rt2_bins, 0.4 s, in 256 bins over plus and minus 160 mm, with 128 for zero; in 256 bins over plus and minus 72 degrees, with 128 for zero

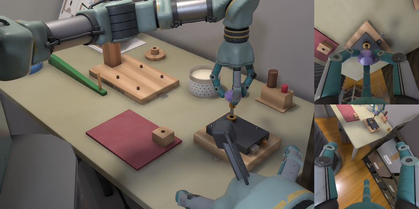R 429 -106 1062, 19 74 -65, 95 -30 -6, 142, tips 0 -82 147, 71 41 147, -71 41 147. L 576 444 867, -1 -9 -100, 93 35 -4, 38, tips 0 26 146, 23 -13 146, -24 -13 146. Base. Camera 285 -449 1448, 9 83 -55, 99 -13 -4

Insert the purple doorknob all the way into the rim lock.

0 128 128 128 128 128 128 0 128 128 128 128 128 128 128 128 128 128 128 120 128 128 128 214 128 128 128 128 128 128 128 128 128 128 128 128
